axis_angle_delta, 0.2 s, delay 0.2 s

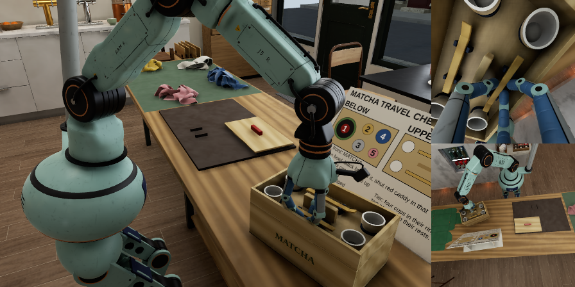R 326 -457 121, -1 -4 -100, -96 -29 2, 15, tips 0 -17 145, 12 9 144, -11 8 144. Base. Camera -55 -878 583, 34 82 -47, 92 -39 -2

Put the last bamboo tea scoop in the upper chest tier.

position: 0.1 0.0 0.3; rotation: -0.35 0.94 -0.07 0.2; gripper: 2.2; thumb: 0.0 -0.6 0.2; index: 0.0 0.0 0.0; middle: -0.3 0.3 0.1
